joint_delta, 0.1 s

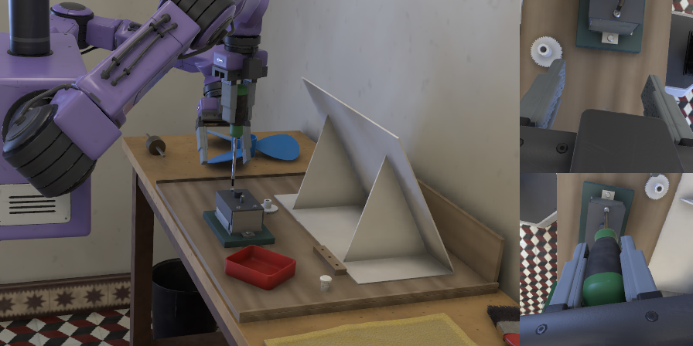R joints 132 -17 64 65 -7 -96 162, 430 159 1055, 0 0 -100, 92 40 0, 30. L joints 120 80 55 116 -34 -77 -44, 434 245 937, -1 -58 -82, -100 1 0, 78. Torso joints 710. Base. Camera 29 -1315 1486, 28 90 -34, 96 -27 7

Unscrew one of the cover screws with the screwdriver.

R500500500500500500498470 B500500500
